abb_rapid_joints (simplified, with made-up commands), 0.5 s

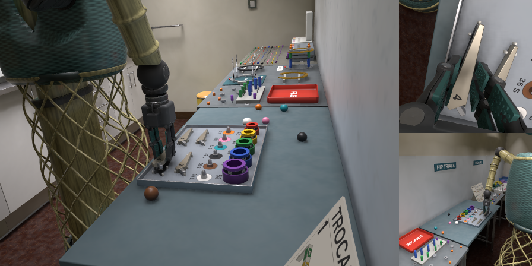R joints 119 36 6 127 -115 -25 -6, 497 -339 50, 0 0 -100, 100 6 0, 26. Torso joints 820. Base. Camera 919 -1125 431, -34 87 -35, 94 33 -9
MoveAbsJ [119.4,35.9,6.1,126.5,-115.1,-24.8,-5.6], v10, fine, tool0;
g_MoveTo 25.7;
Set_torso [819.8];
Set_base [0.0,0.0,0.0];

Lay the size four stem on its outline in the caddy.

MoveAbsJ [116.5,36.6,7.5,125.1,-117.5,-25.5,-4.1], v40, fine, tool0;
g_MoveTo 0.0;
Set_base [0.2,0.0,0.0];
